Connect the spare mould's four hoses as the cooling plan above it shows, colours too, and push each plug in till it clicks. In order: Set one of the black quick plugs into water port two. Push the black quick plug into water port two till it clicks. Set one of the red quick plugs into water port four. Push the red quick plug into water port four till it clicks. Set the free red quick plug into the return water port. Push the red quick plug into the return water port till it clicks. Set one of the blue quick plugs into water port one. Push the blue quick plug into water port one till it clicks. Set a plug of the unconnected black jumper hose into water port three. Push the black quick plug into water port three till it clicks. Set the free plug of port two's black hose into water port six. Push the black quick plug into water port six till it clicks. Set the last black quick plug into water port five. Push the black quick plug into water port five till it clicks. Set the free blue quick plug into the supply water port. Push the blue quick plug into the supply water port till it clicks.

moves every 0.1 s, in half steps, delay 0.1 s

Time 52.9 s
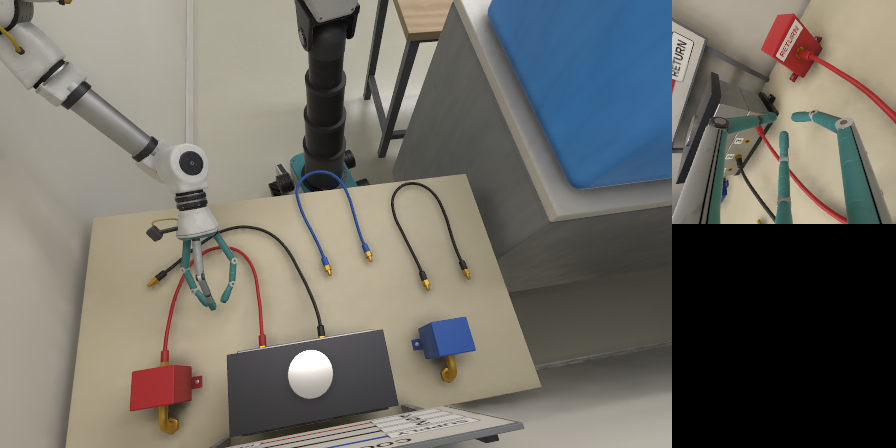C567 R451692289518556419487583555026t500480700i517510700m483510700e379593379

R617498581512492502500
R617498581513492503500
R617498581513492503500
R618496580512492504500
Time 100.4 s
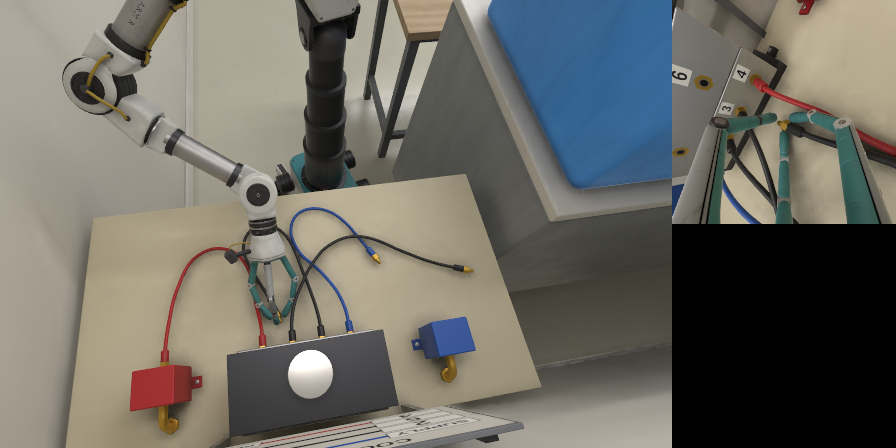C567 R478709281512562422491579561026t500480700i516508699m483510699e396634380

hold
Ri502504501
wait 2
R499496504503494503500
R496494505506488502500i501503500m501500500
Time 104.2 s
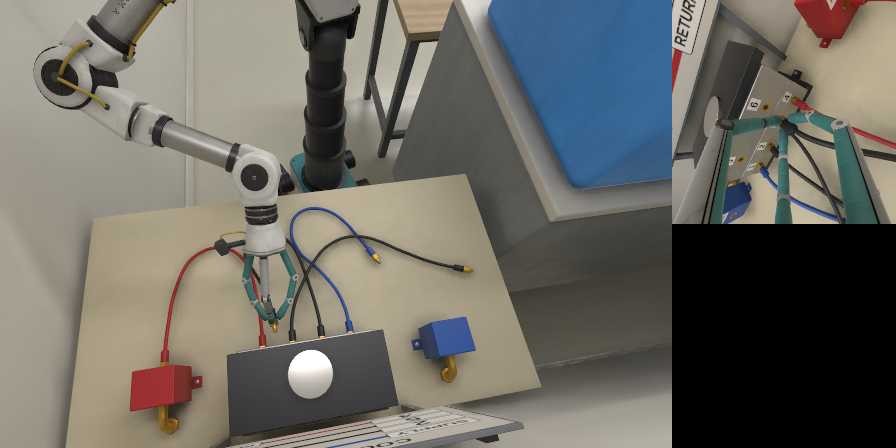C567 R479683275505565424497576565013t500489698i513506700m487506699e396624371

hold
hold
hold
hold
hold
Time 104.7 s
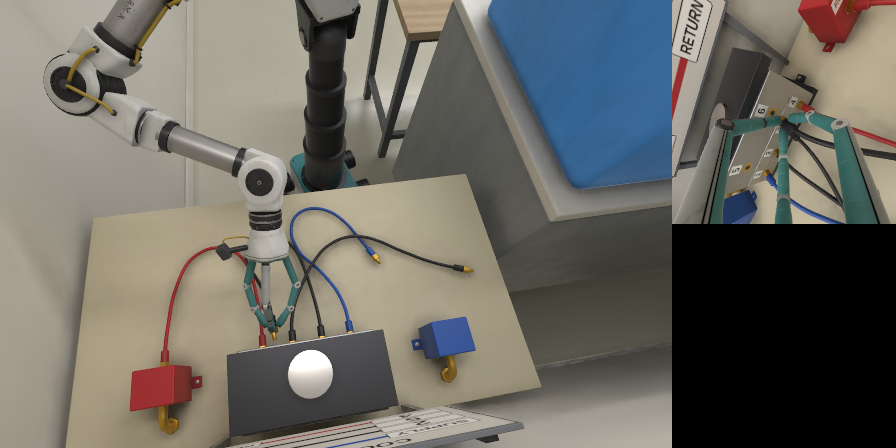C567 R479683273503564423498577564013t500489698i513506699m487506699e397625370

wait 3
R502500494t500503499i492498497m508496497
R501502486
R502502481t500503499m509496497
R504500483
R503498487500496500500
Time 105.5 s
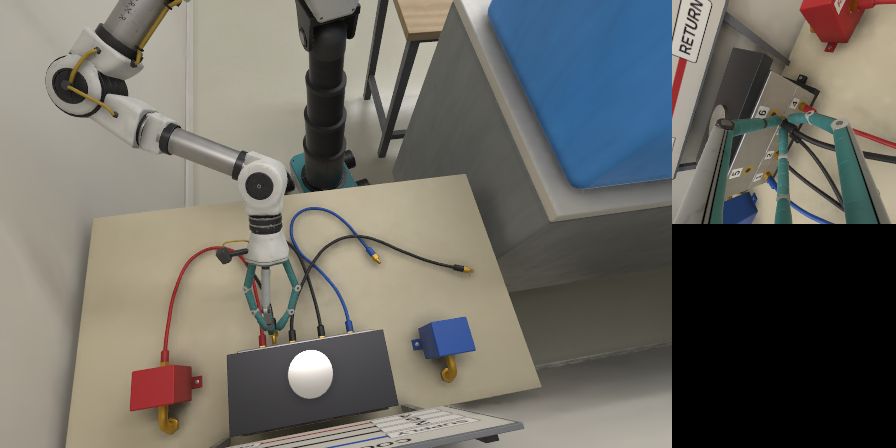C567 R480683270503564423498577564012t500490698i512506699m487506699e399626369

R503498493502490501500
R502496494502486501500
R502494494502486501500
R501494493502486501500i492498498
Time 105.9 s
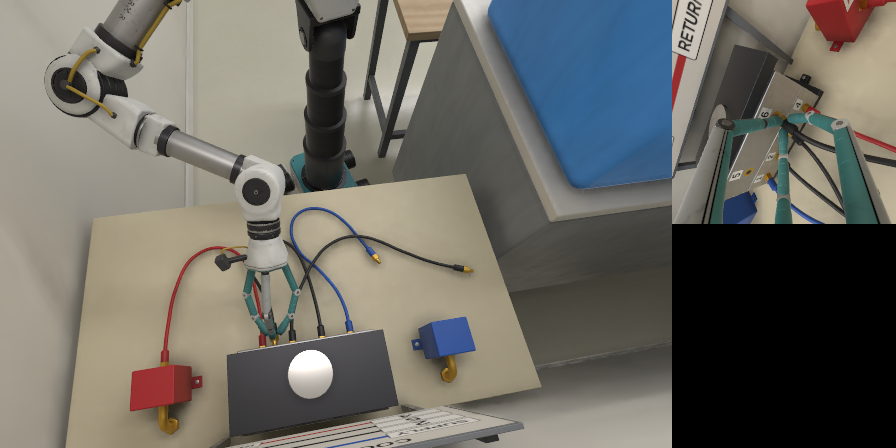C567 R480683269507565424495576565009t500492697i512506699m489505699e397624369

R502496494502486501500i494498498
Rt500502500i498498500
R502496501i498498500m502499500
R500496503t500500502i501500503m499501503
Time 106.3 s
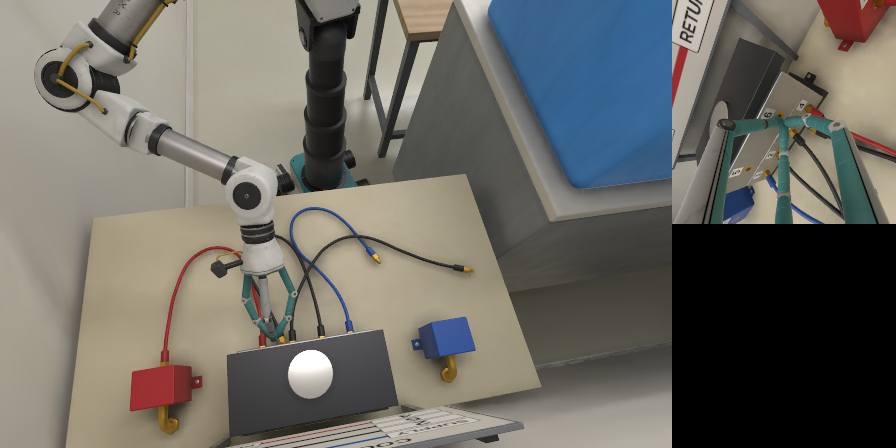C567 R480683268511565425490576565001t500493698i506504697m495503697e396622368

Rt500501502i500500502
Rt500502501i498499501m502499501
Rt500505500i496498500m504497500
Rt500503499i496498499m504497499
Rt500505498i494496497m506496497
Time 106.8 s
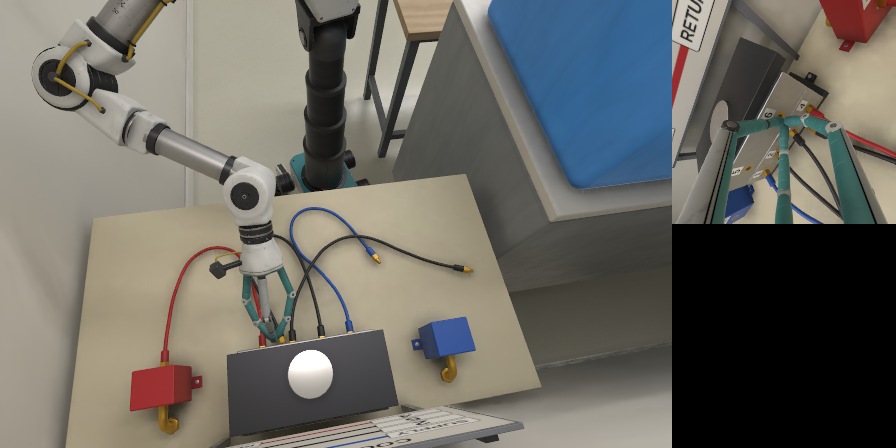C567 R480683268512565425490576565000t500494700i506504700m495503700e396622368

R499498517t500503498i495497497m505497497
R495500535t500502499i498498499m502498499
R492508555502498501500t500495500i504502500m496502500
R489518565503494500500t500498500i501501500m499501500
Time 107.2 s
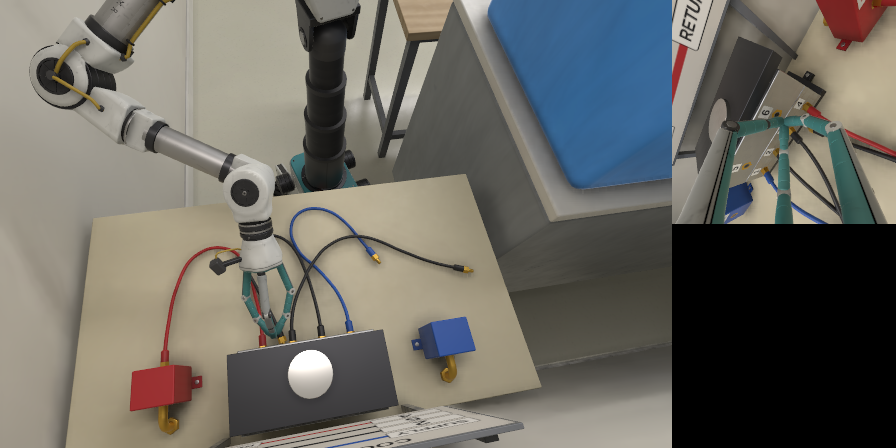C567 R480684272512566425489575565001t500493699i506503699m494503700e394620370

R486534568506490502500t500494500i505503500m495503500
R486548566509484502500t500499500i501501500m498501500
R484556561510482503500t500494500i506503500m494503500
R484560559513480503500t500499500i501501500m499501500
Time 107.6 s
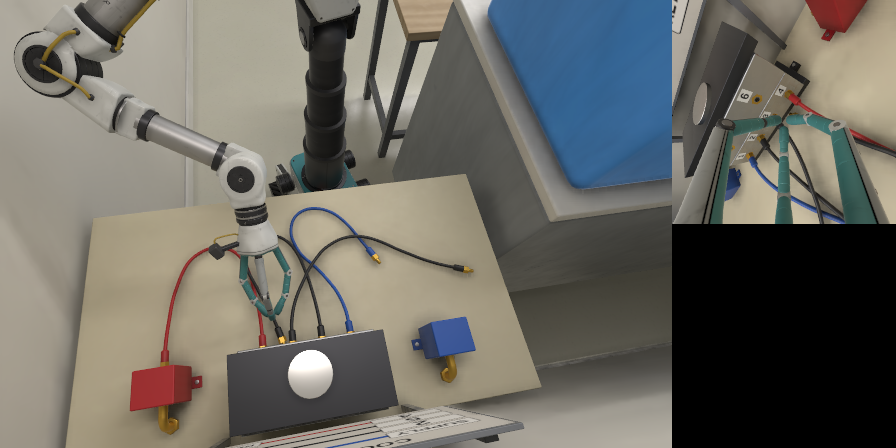C567 R478691282516569429484573567010t500488699i510506699m490506699e389616374

R484554551512480502500t500494500i506503500m495503500
R488546544509484502500t500495500i505503500m495503500
R492530529506488502500t500495500
R496516517504494501500
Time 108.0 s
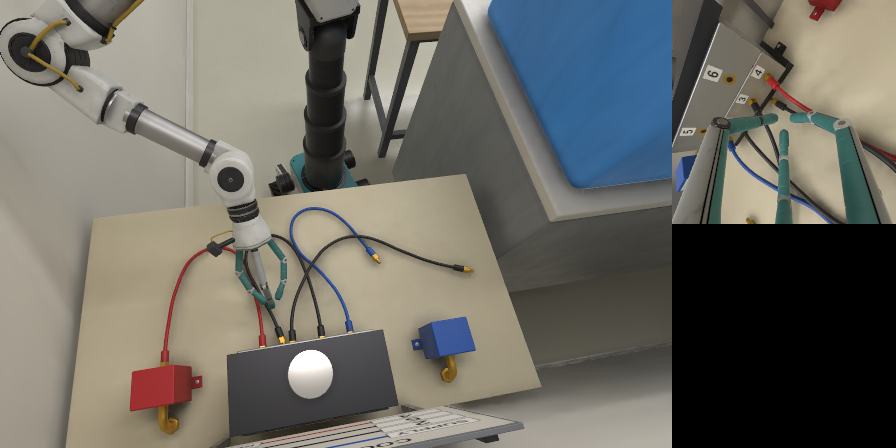C567 R476699289522573435477569569024t500482699i516509699m484509700e386613376

hold
hold
hold
hold
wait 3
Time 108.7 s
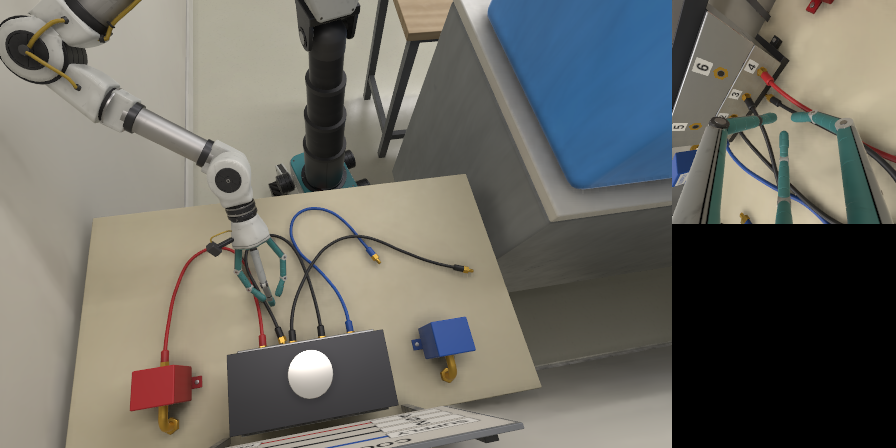C567 R476700290522573436476568569025t500481699i517510699m483510700e385613376

hold
hold
R503496503
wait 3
R504506488
R507516475
R509526461
R507530457
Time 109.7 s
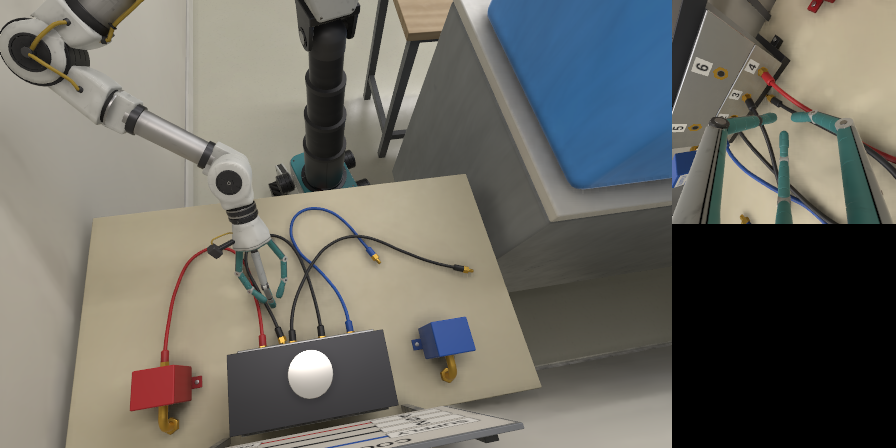C567 R476702288522573436476568569025t500481699i517510699m483510700e387615375

R500530462
R495528471
R493530484
R495528493i500499500
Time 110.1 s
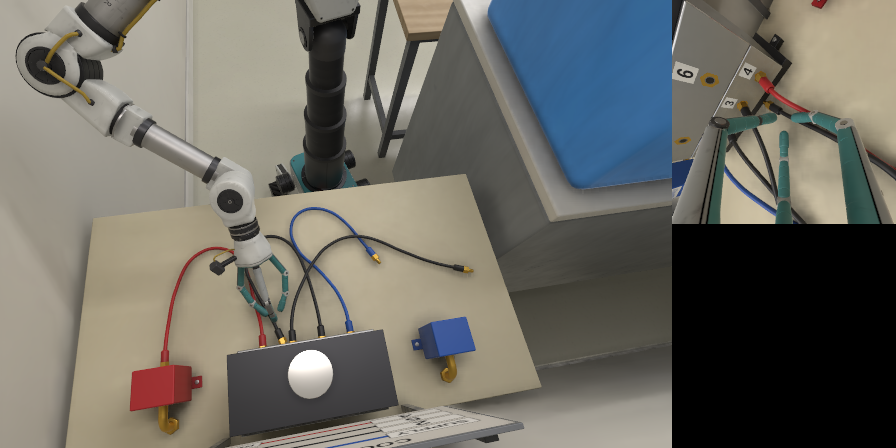C567 R476707281522573436476568569025t500481699i516510699m483510700e390619374

R498522499
hold
R500506503i502503501
Rt500502500i499502501m502499500
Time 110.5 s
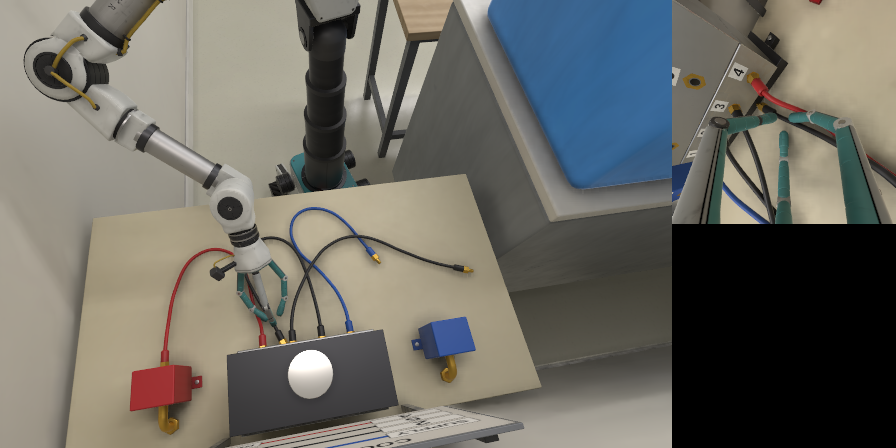C567 R476710281522573436476568569023t500481699i515506698m483509699e391621374

Rt500505500i497501501m504498500
Ri497501501
Rt500505500i497501501m504499500
Rt500505500i497501501m504498500
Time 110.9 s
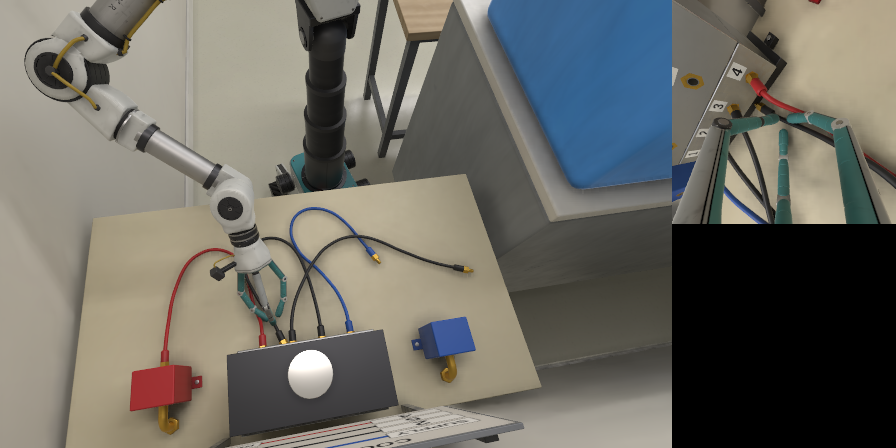C567 R475710281522573436476568569015t500486699i512504699m487507699e391621375

Rt500505500i497500501m504498500
Rt500505500i496500501m504498500
Rt500505500i496500500m504498500
Rt500505500i495500500m504498500
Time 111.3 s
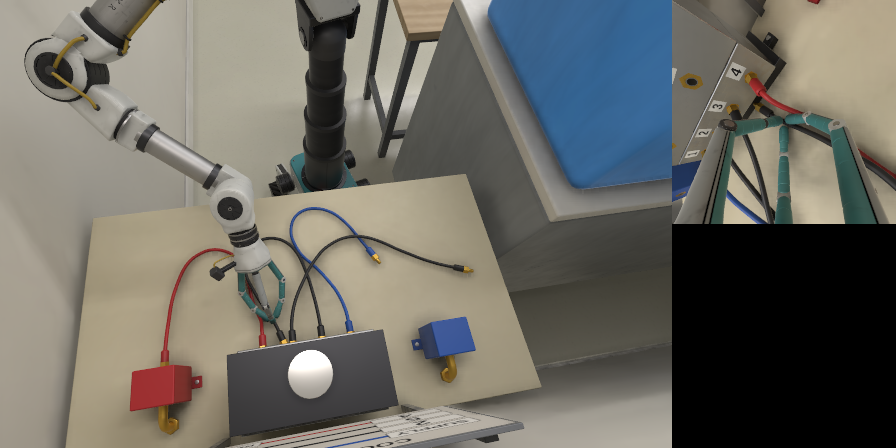C567 R475710281522573436476568569004t500493699i509503699m492505699e391621375

Rt500505500i495499500m504498500
Rt500505500m505497500
Rt500506500i494499500
Ri493498499m506496499
Rm507496499
Ri496500499m507495499
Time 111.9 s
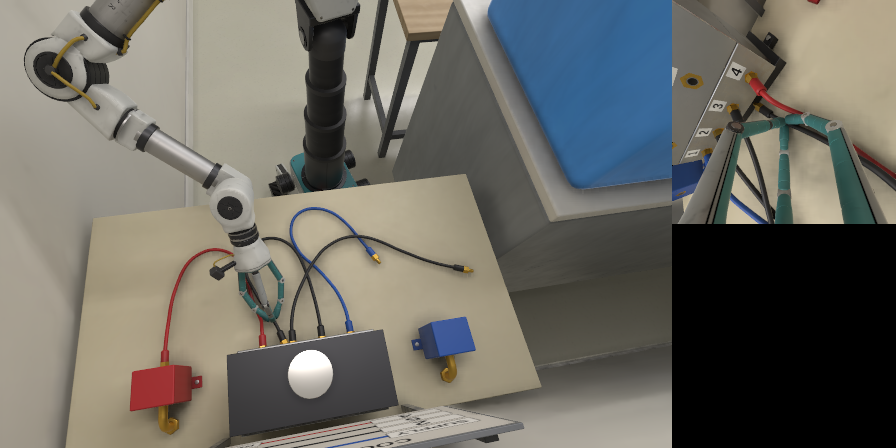C567 R475710281522573436476568569000t500497701i509503701m494505701e391621375

Rt500507497i493498497m507496497
Rt500510496i489496496m510493495
R502500507
R501500521
R498498537
R497498552m510494496
R494498562
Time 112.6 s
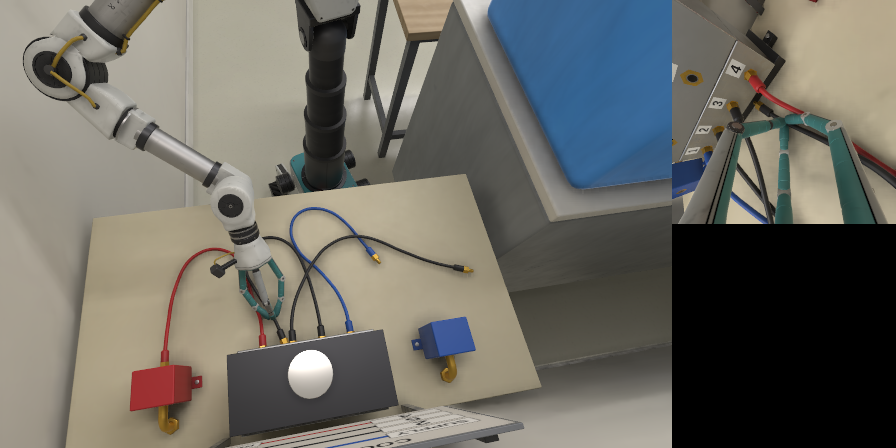C567 R475710284522573436476568569000t500497701i509503700m493504701e389620376

R495498567
R493498569
R493498569
R495498570
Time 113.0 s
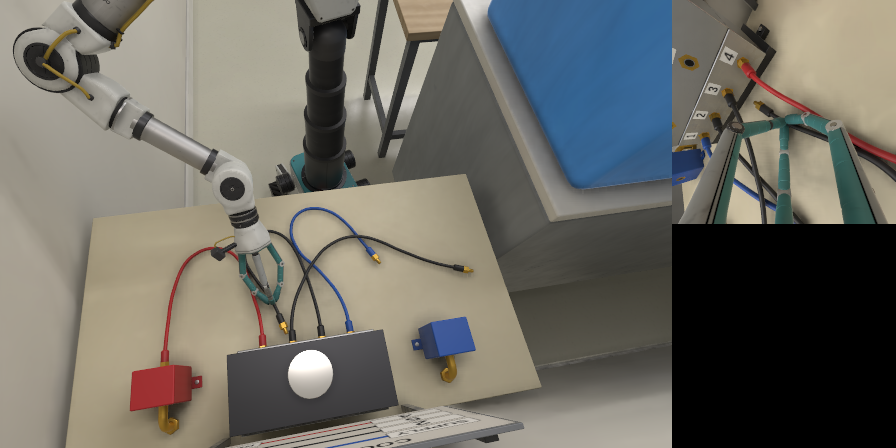C567 R474710294522573436476568569000t500498701i509503700m493504701e386617379

R495498570
R496498566
R497498562
R498498547
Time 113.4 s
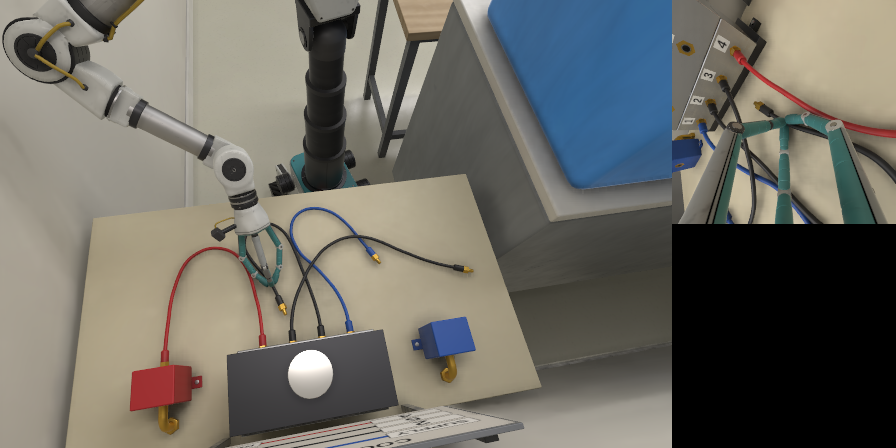C567 R473710304522573436476568569000t500498701i509503700m494504701e383615382

hold
Rt500507497i491497497m508495496
Rt500497498i498501498m500499498
Rt500486499i506506499m492504499
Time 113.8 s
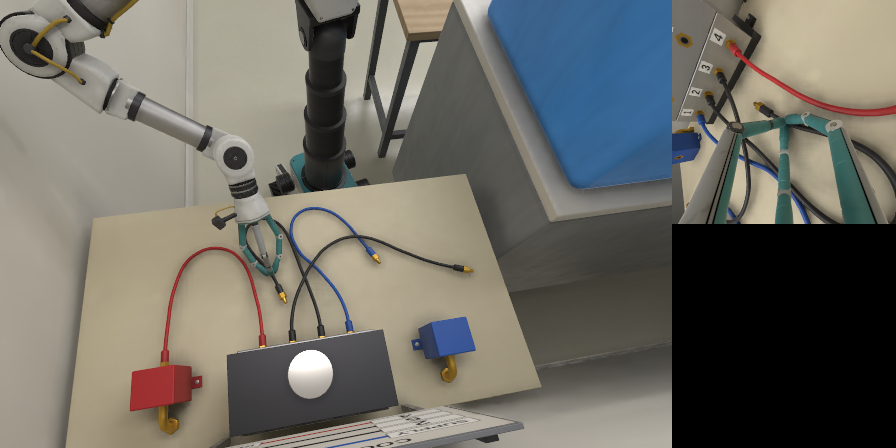C567 R473710308522573436476568569000t500497701i509503700m493504701e382614382

Rt500483499i508507499m490506499
Rt500488500i509508500m490506500
Ri507507501
Ri505505501
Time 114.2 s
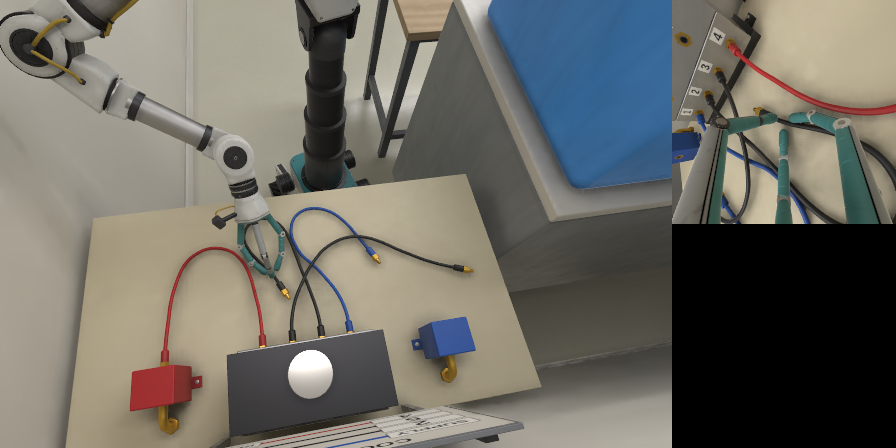C567 R473710308522573436476568569024t500481699i516508699m484508699e382614382

Ri504505501m497503501
hold
R500500503
Rm498503501
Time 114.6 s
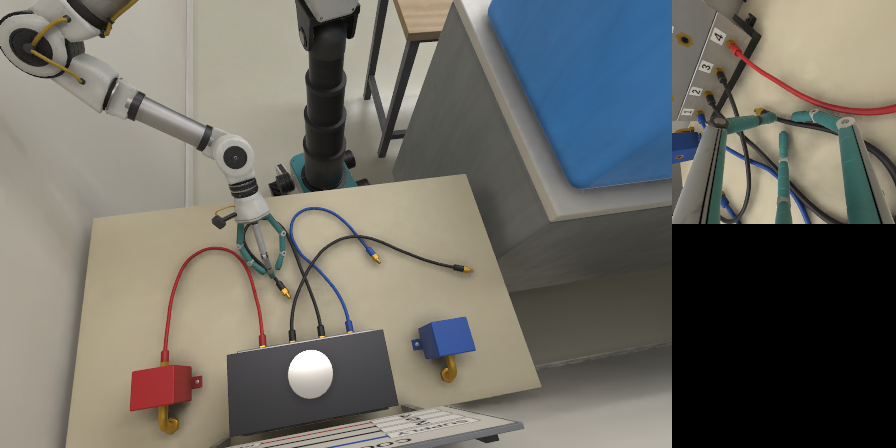C567 R473710308522573436476568569027t500481699i518509699m483509699e382614382

hold
Ri502505501
Ri501505502
R500498503
R500484503500492500500m498503501
R501470498498484499500
R502464491497474500500
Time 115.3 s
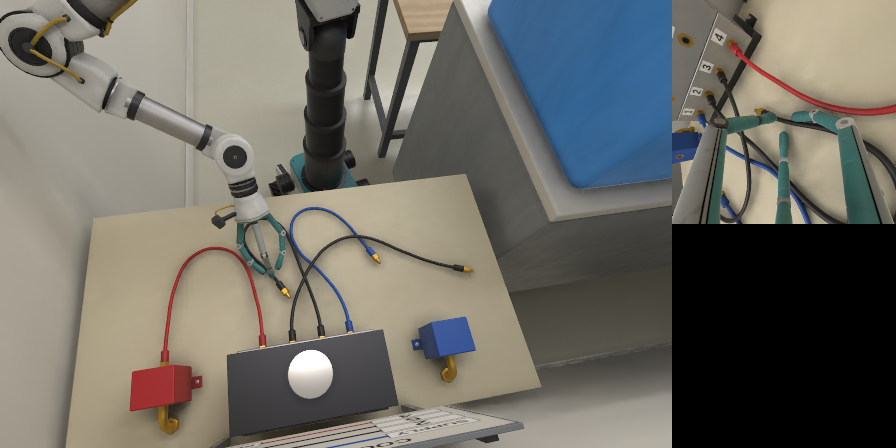C567 R473709309524573436475568569030t500481699i519512700m481512700e382611382

R504466485496466499500i499498499m501499499
R505472484496462499500i498496499m502498499
R507478482497462497500
R506482487497466497500m501499500
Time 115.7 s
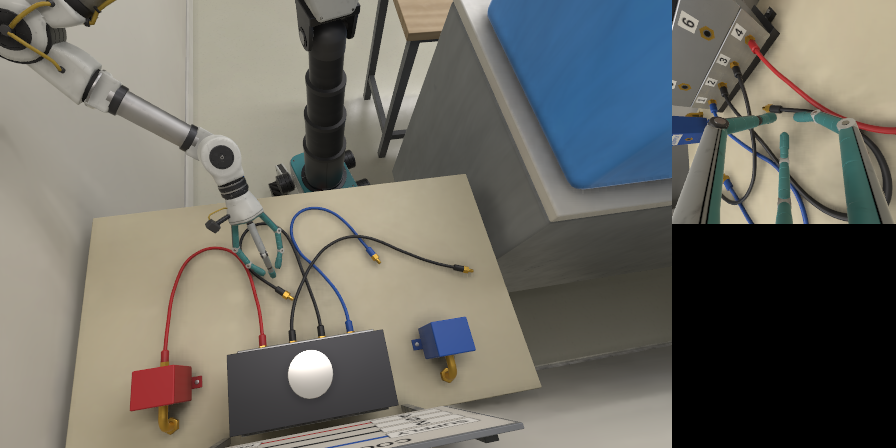C567 R474704306535572440463570562028t500481699i518511700m482511699e379602381

R504486488498474499500
R504492495498484499500
R503494497
hold
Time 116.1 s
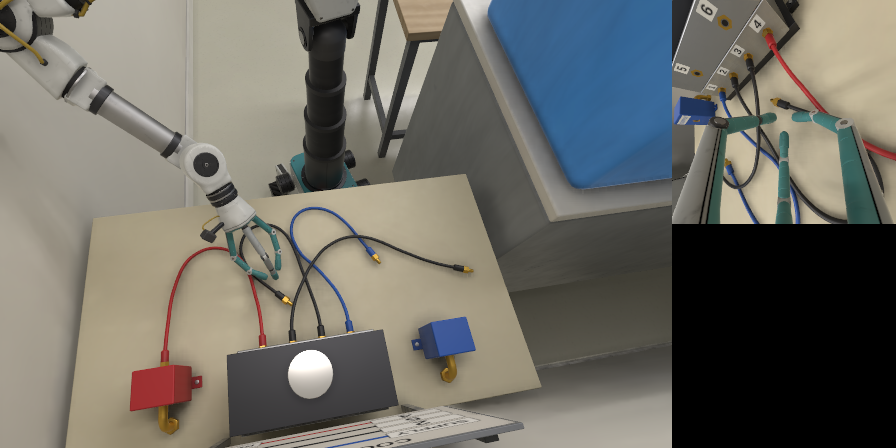C567 R475702305544571445456571556027t500481699i518510700m483510699e379599380

hold
hold
hold
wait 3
R508502486500492500500
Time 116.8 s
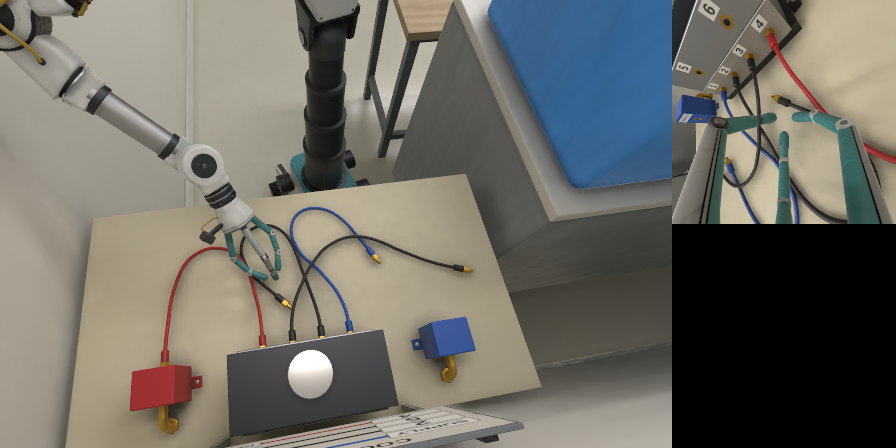C567 R475702305544571445456571555027t500481699i518510700m483510699e379599380

R514508467500484500500
R520512447500476500500
R521516435500472500500
R524520435500472500500
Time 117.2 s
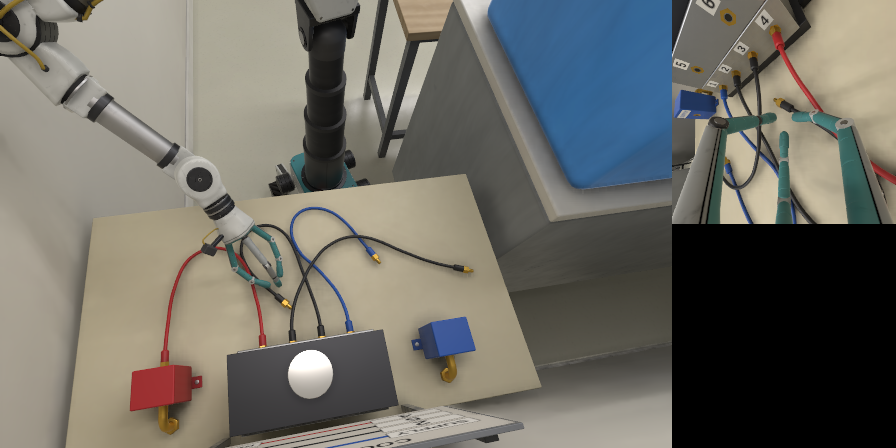C567 R477705298550571450450570550027t500481699i518510700m483510699e381602378

R524524445500476500500
R520528462
R515528478
R509522492
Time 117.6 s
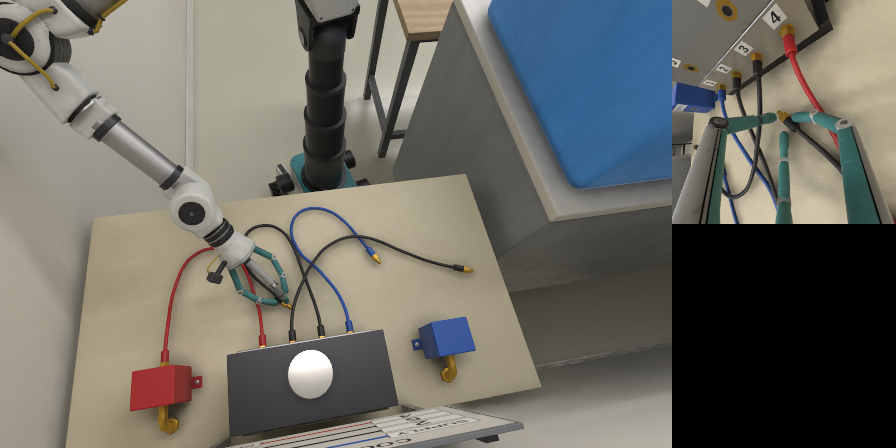C567 R481709291555571456445571545027t500481699i517511700m483510699e385606373

hold
hold
Rt500502500i498501501m501501501
Rt500504500i496500501m503500501
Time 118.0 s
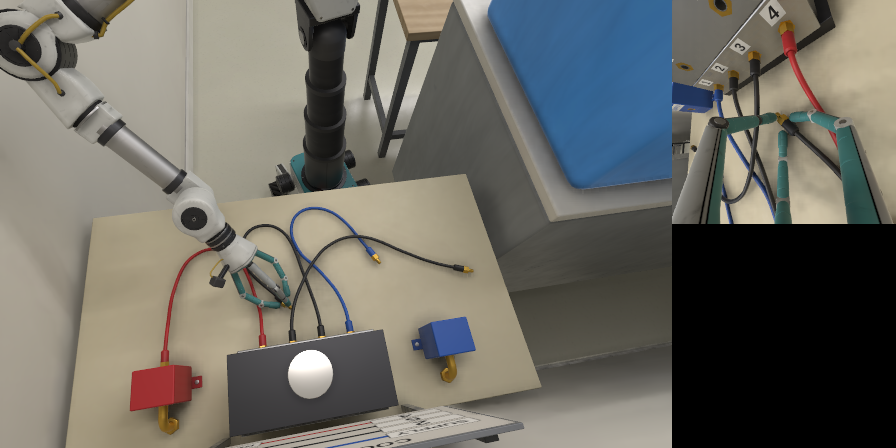C567 R481710290555571456445571545023t500481699i516507699m484507698e386607373

Rt500504500m503501501
Rt500504501i496500501m504501501
Rt500499500i500502500m504500500
Rt500503499i496500499
Rt500506498i493499498m506499498
hold
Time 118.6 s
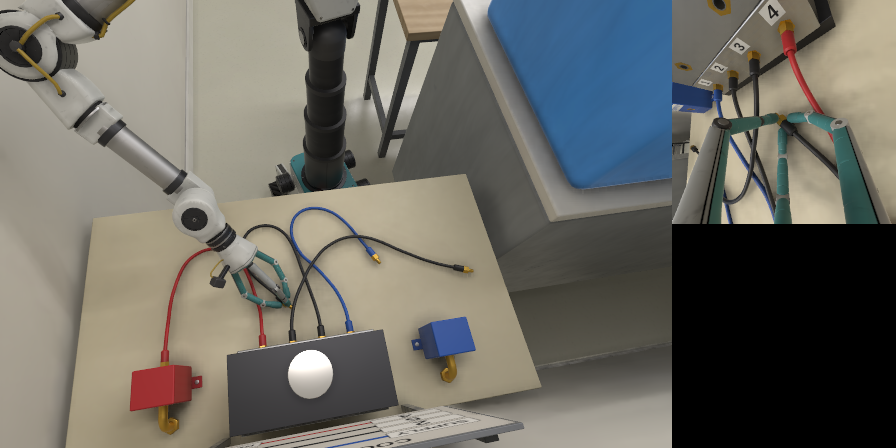C567 R481710290555571456445571545015t500485699i512505699m487505699e386608372

hold
R501496506499508502500
R498492509497520500500
R496486512498532499500
R494478513497542497500
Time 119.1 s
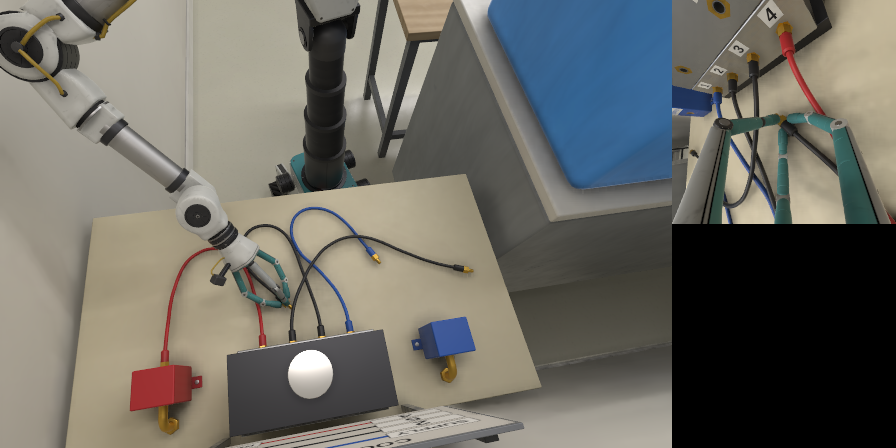C567 R481710291551571451449571549014t500487699i512505699m487506699e385609375

R493468512495548496500
R494462511494552498500
R493450505494552498500
R496438499494552498500
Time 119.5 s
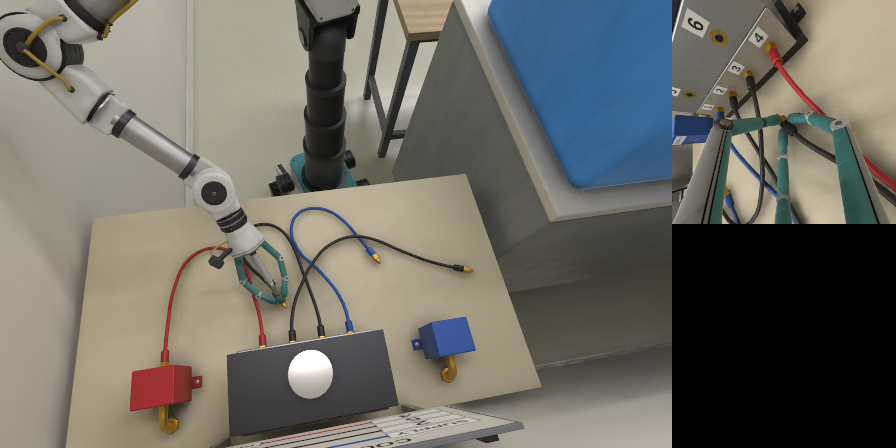C567 R479705291537569437464573559014t500488699i512505699m487506699e384613378

R498428490494550498500e507518501
R499424482497548497500i493498498e515526494
R505422468497542497500e524530486
R512424453498536499500
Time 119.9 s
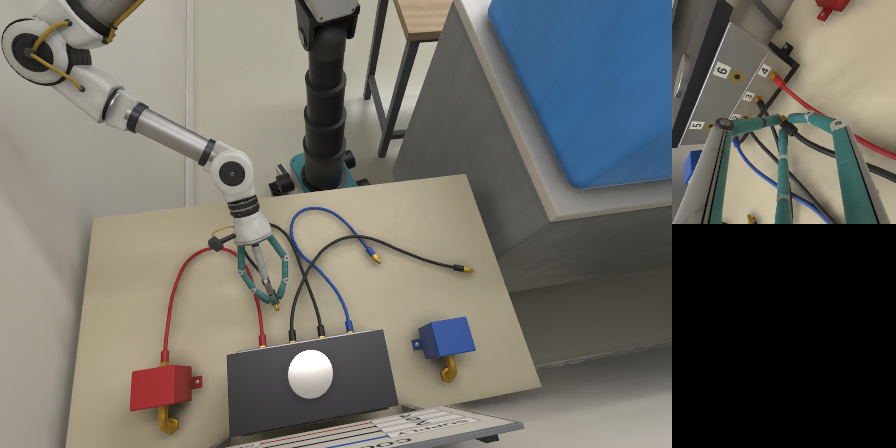C567 R477693287520567428482574564014t500488699i512505700m487506699e386616378

R518428443497528500500
R519438438497520500500
R516458441
R513476446500508500500
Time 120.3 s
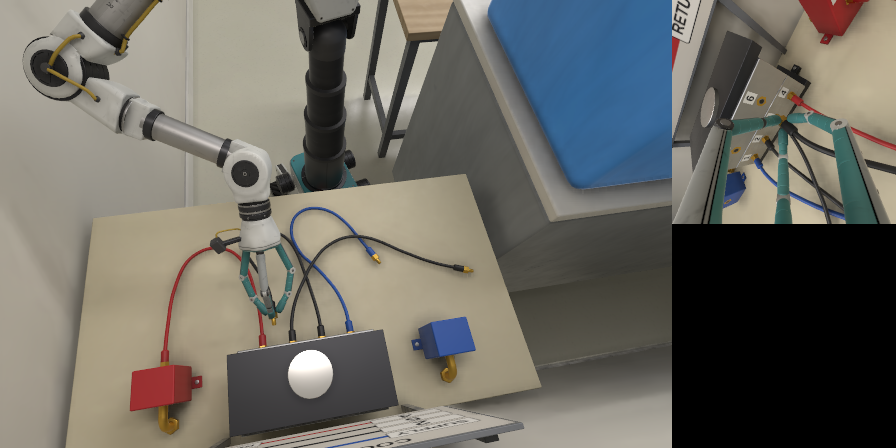C567 R479684277511566426491575565014t500488699i512505700m487506699e392621373

R509488463500504500500
hold
hold
hold
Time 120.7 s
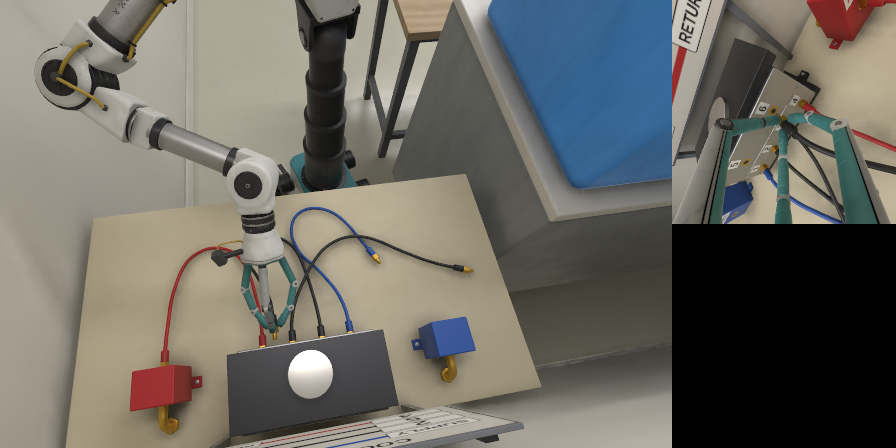C567 R480683273509566426492575566014t500488699i512506700m487506699e395623371

hold
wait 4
R502498494
R501500486
R502500481
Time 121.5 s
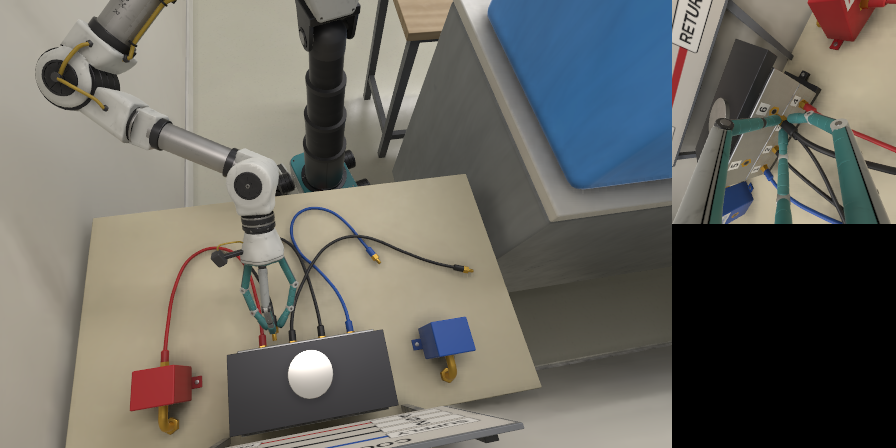C567 R480683271509566425492575565014t500488699i512506700m487506699e395624370

R502498481
R502498488
hold
hold
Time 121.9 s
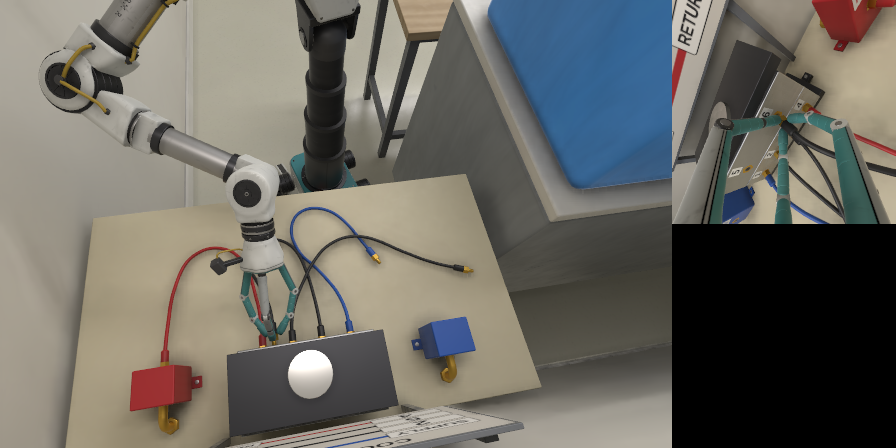C567 R480683269509566425492575566013t500488699i512506700m487506699e396624370

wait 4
R503496500t500503499i492496497m508496497
R503496497i491496497m509496497
R504496495
R503498493m508496498
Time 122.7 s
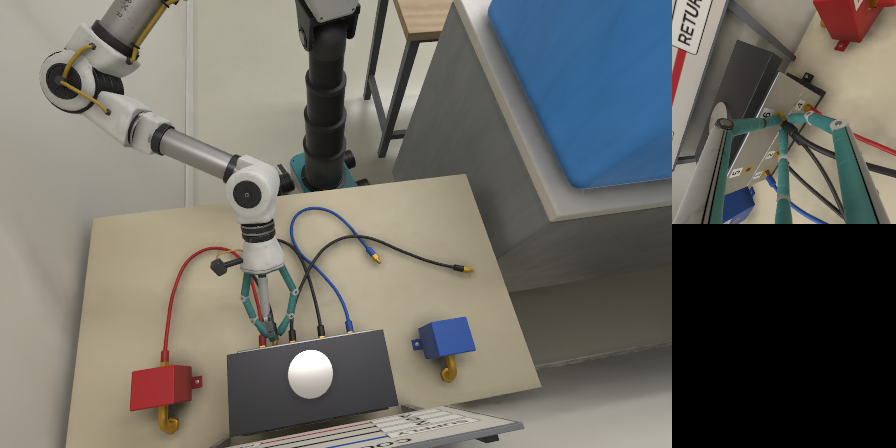C567 R480683268509566426492575566013t500489698i512506699m487507699e397624369

R503498493
hold
Rt500501500
Rm508494497
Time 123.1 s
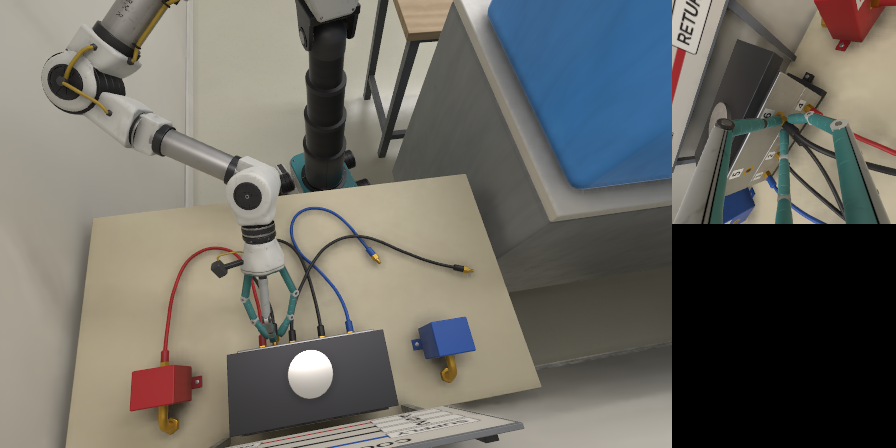C567 R480683268509566426492575566012t500491698i512506699m487508699e397625369

hold
Ri491496497
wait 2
R502496494i490496497
R502496491
R502496488m509493497
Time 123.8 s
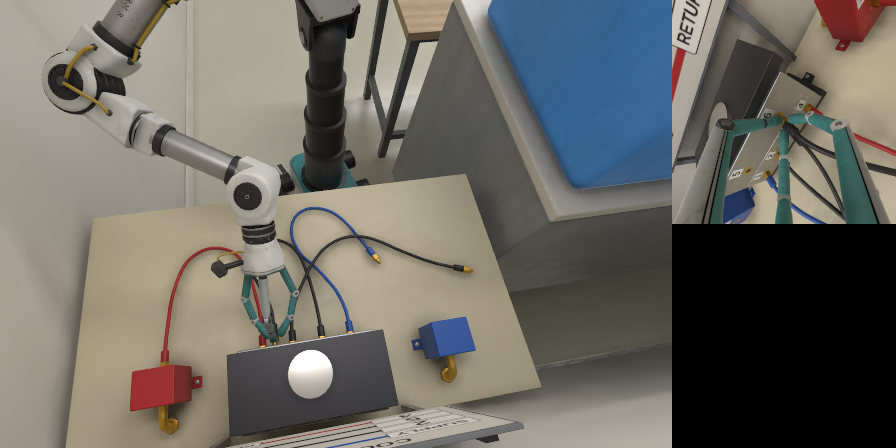C567 R480683268509566426492575566012t500491698i511507699m487508699e398625369

R501494486i491495497
Rm510494497
hold
Ri491494497
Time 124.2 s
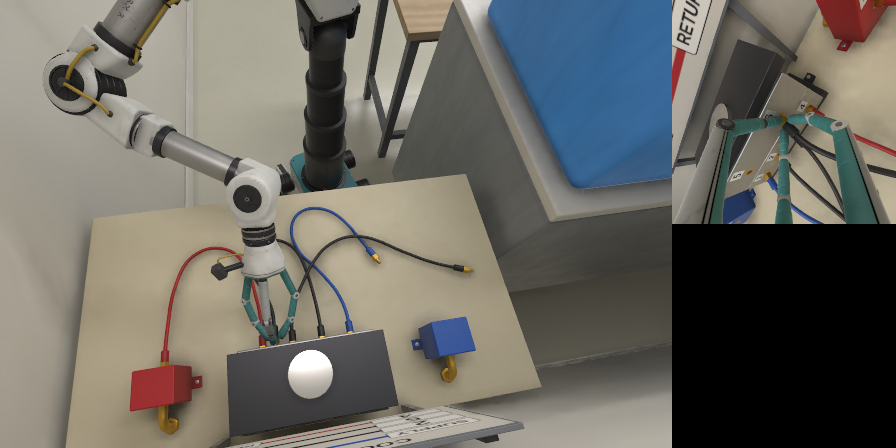C567 R480683267509566426492575566013t500491698i511507699m487508699e398625368

hold
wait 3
R502496501i495497498m505496498
R502498507496500499500i499500500m500500501
R499502517486500499500t500499500i501501500m499500500
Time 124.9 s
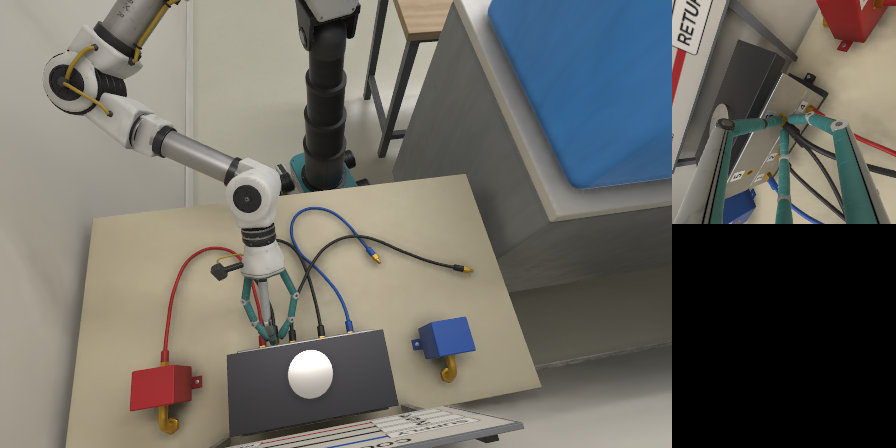C567 R481683267509566426492575566013t500491698i512507700m486508700e398625369

R497506529476498498500t500498500i501501500m499501500
R495510542467498496500t500497500i502501500m498501499
R493512553464496494500t500497500i502502500m498502500
R492514558463496496500t500497500i503502500m498502500
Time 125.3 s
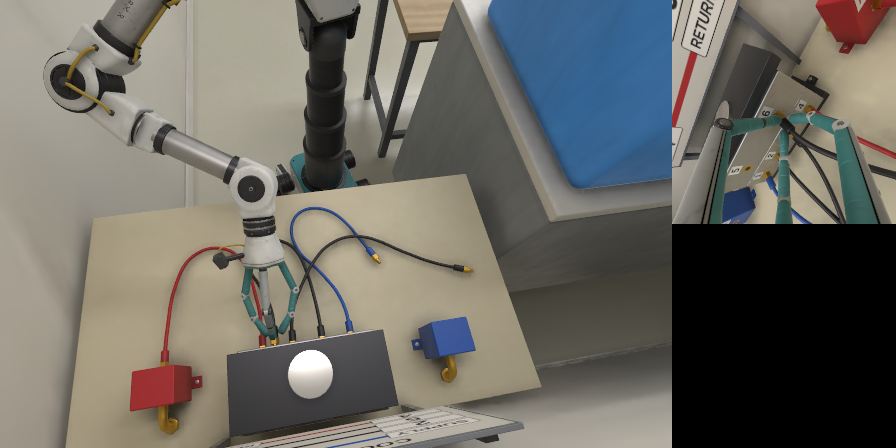C567 R480684271511554417493584554019t500488698i514509700m484510699e395627375

R493514556463496496500t500496501m499501500
R497514542461496494500t500496501m500499500
R500514526464496494500t500496501
R502512514473496496500
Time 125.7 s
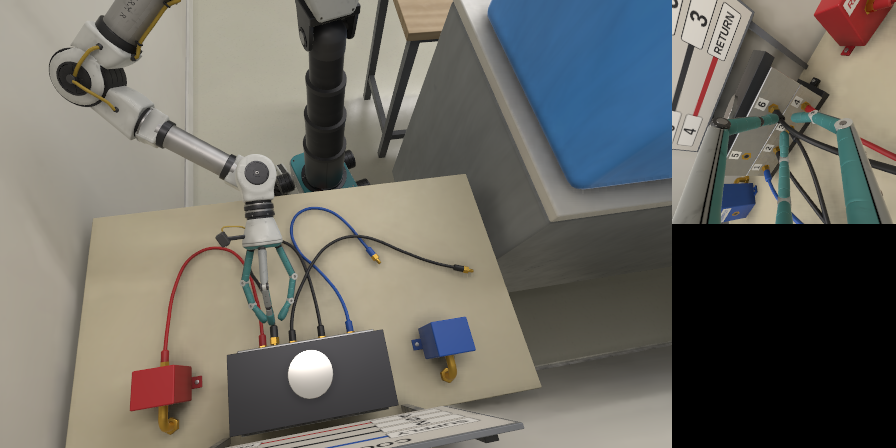C567 R479685277514536408495593535024t500483699i516510700m483510700e393632382

R503510505481498498500t500502501i497498500m502499500
Rt500504500i495497500m505498500
R501502498493500499500t500505500i495497500m505498500
Rt500505500i495497500m504497500
